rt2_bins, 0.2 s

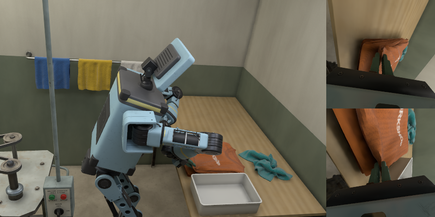R 377 -105 871, 78 2 -63, 63 1 78, 7. L 376 110 870, 78 -2 -62, 62 1 78, 9. Base. Camera -138 -1432 1981, 19 86 -47, 98 -16 11

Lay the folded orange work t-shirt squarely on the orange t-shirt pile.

0 122 127 122 129 126 127 244 122 127 122 129 127 130 241 128 128 128
